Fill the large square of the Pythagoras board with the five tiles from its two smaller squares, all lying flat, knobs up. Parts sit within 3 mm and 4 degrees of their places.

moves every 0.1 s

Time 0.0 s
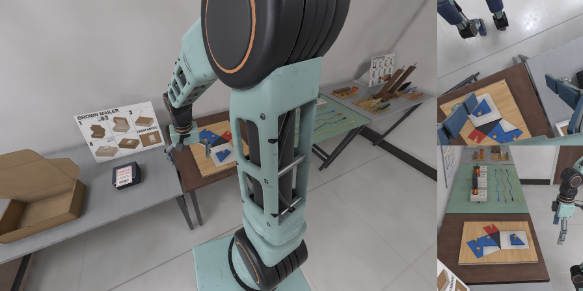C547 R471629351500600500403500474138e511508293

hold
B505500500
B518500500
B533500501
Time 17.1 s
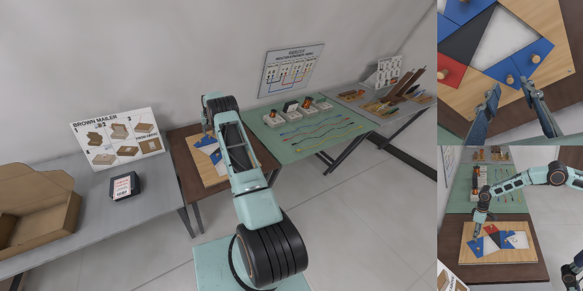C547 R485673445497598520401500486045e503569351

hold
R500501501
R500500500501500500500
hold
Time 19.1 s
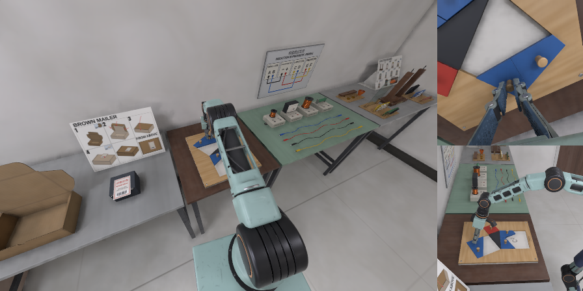C547 R485682446497598522401500486016e503576353

R500493500
R500485498
R503474492
R506469483
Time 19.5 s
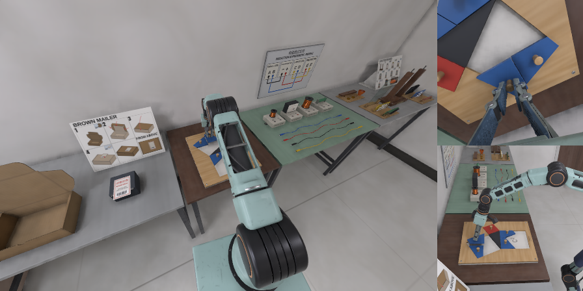C547 R486674443497597522401500486016e503569351

R510473469
R513485456
R516494450
R517499449
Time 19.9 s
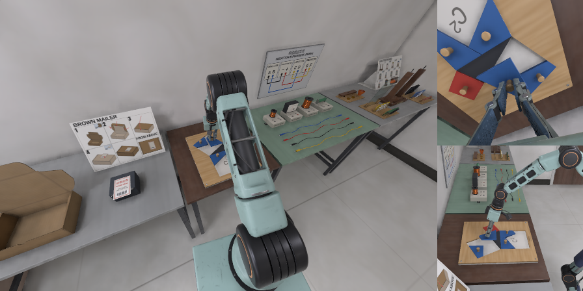C547 R492668425497597523401500486016e505547342

R517501449
R516501449
R516500449
R517501448
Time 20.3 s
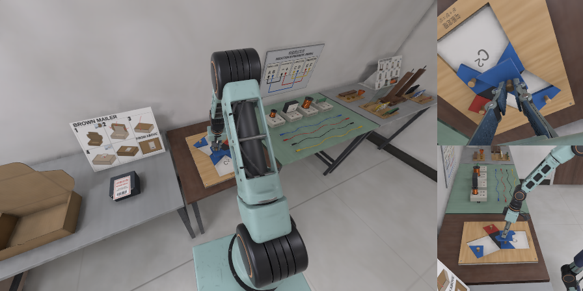C547 R498668403497597523401500486016e508533333

R517502449
R516505451
R512514460
R509522471
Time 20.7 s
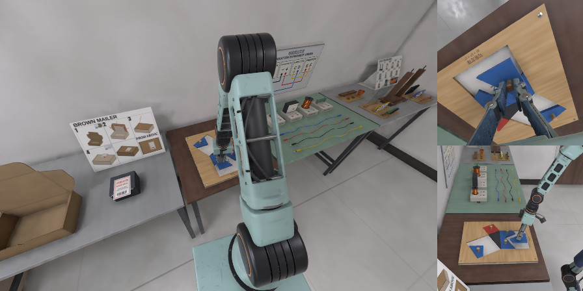C547 R504672383497597522401500486016e512526326

R505521484
R502514495
hold
R500502500
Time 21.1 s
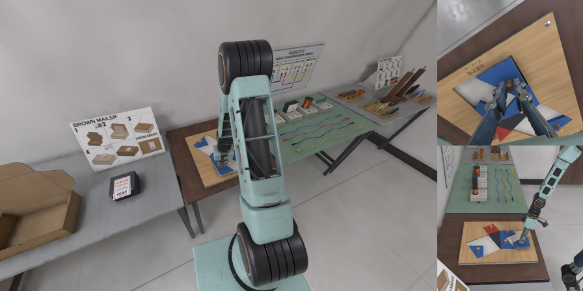C547 R505677380497598522401500486016e512529329

hold
R500500500
hold
R500502501
R500505500500500501500
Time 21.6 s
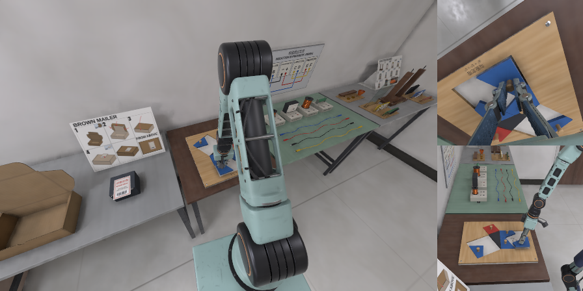C547 R505678381497598522401500486016e512529330

R499505500
R499504500
hold
R499502500
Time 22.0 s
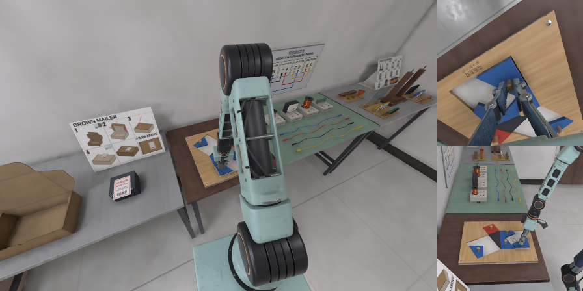C547 R505680381496598522401499486016e513530331

R499503500
R500505500
R500505499
R499503498
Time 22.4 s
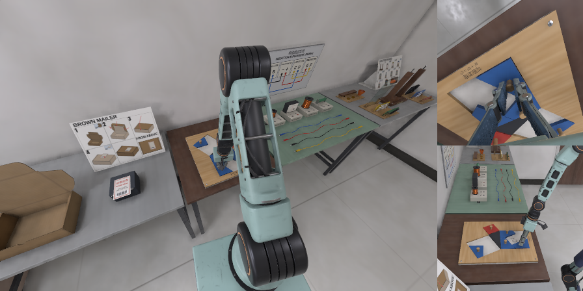C547 R505681380496598522401499486016e513532332

R499502498
hold
hold
hold
R500500499499500500515
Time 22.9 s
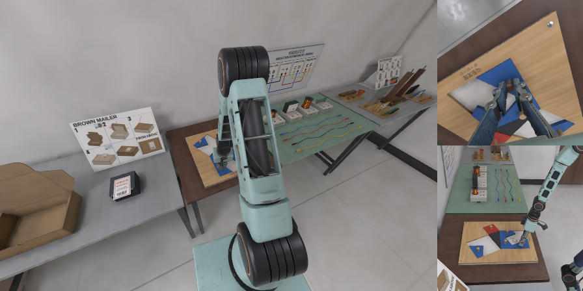C547 R505682380496598522401500486016e512532332

hold
R500500501
hold
R500497500500500500514
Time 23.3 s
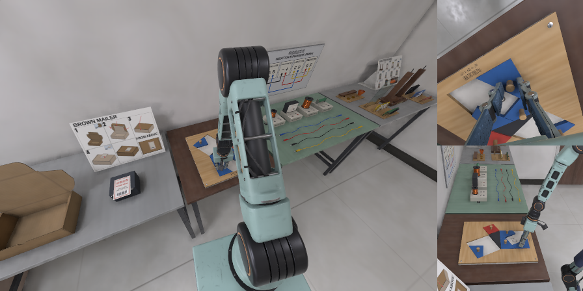C547 R505682380496598521401499486031e512532332

R500490500
R496482505
R490474515
R482476527499500500500
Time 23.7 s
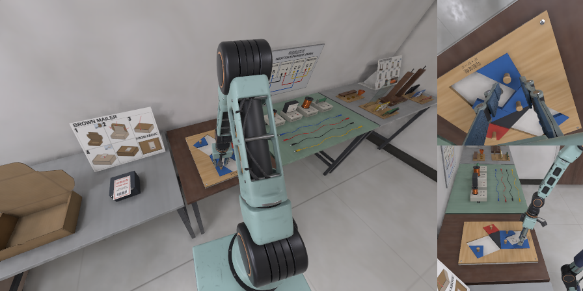C547 R503674383496598521401499486045e511528328

R475486538498500500500
R471495545497500499500
R469499547497500499500
R469500546
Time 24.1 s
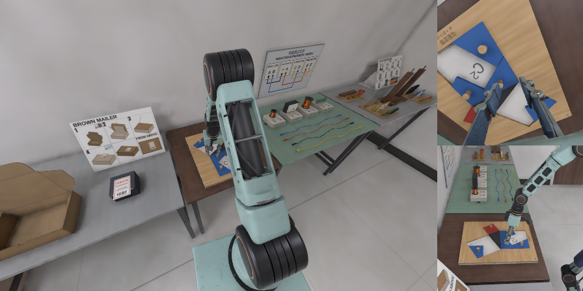C547 R491670401497599517401500486045e504535333

R469500546499500500500
R469500547498500500500
R469500547
R471502544499500500500
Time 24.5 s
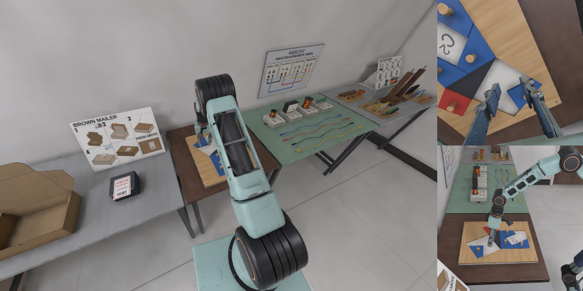C547 R478671421498599513401500486045e497551342

R474504540
R481507530500499500500
R490508517
R496506507
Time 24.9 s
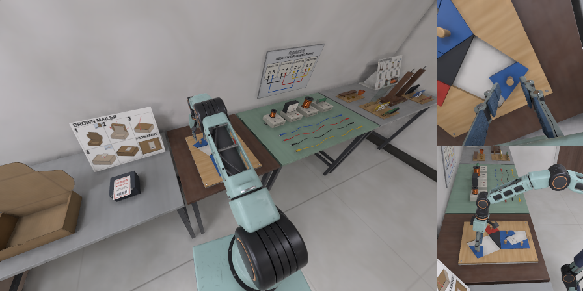C547 R470674434499599511401500485045e494570348

hold
hold
hold
R501510501
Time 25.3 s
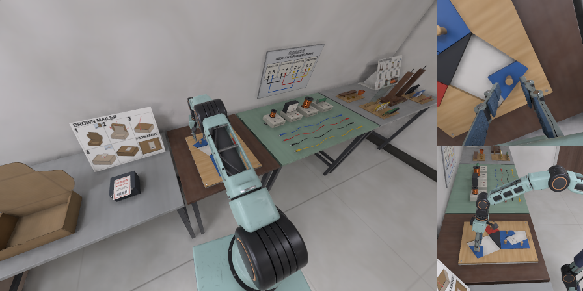C547 R469674434498599512401500485045e494570348

R501519502501501500500
R501520501
R500512500
R500506500
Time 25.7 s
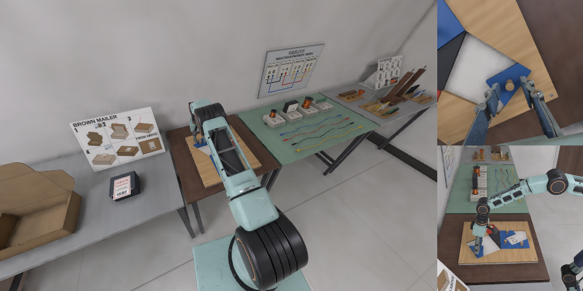C547 R470681434498599512401500486045e494575349

hold
hold
R500500500500500500460
R500500500500500500460
